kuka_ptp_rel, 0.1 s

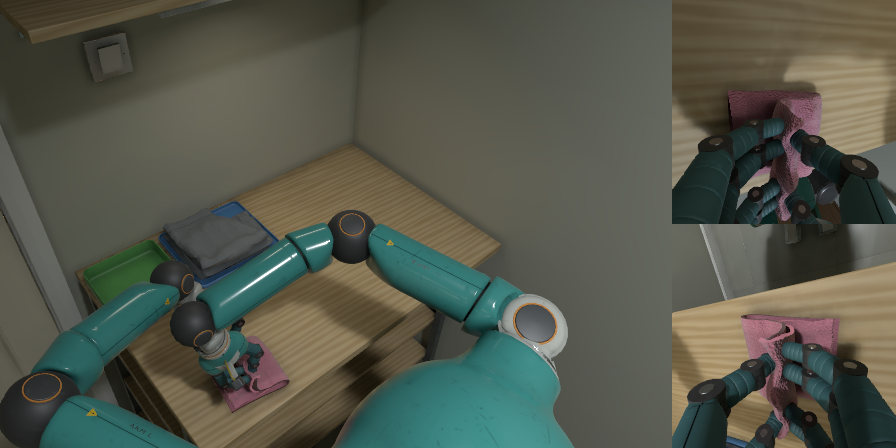R joints 127 11 -88 75 101 -98 4, 420 95 874, 3 -34 -94, 9 94 -34, 3, tips 0 -15 146, 12 6 146, -12 6 147. L joints 116 64 -92 102 -67 62 -37, 497 88 875, -7 -33 -94, -5 -94 33, 3, tips 0 13 146, 12 -8 146, -12 -6 147. Torso joints 398. Base. Camera -142 356 1820, 57 -47 -67, -61 -79 4

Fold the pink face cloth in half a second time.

R: PTP_REL {A1 -0.10, A2 2.77, A3 0.88, A4 3.57, A5 -0.04, A6 0.95, A7 1.07}
R: GRIP(0.0)
L: PTP_REL {A1 1.43, A2 -1.33, A3 -0.07, A4 -0.40, A5 -0.07, A6 1.26, A7 1.38}
L: GRIP(0.0)
